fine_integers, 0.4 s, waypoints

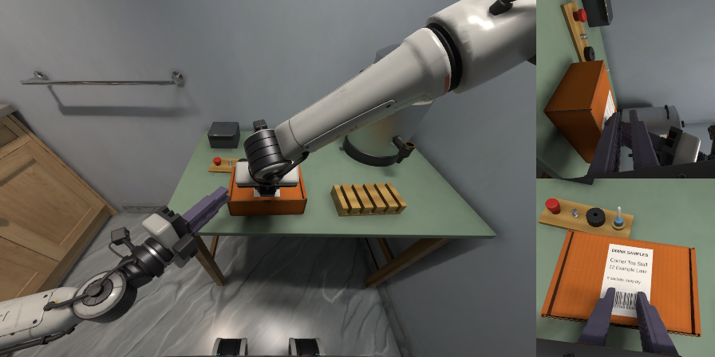R 493 4 94, 50 1 -86, 2 -100 0, 32. L 431 114 136, 85 -52 -9, 11 1 99, 13. Base. Head 0 46. Camera 150 0 486, 70 0 -72, 0 -100 0
49346,359,9406,-30273,-277,-8170,3182,43088,11388,13625,14655,8815,7224,1323,0,0,0,0,8015

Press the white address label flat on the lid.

49201,160,10258,-30299,-278,-8100,3182,43426,12312,13933,14668,8816,7222,1323,-10,-1,-2,7,7890
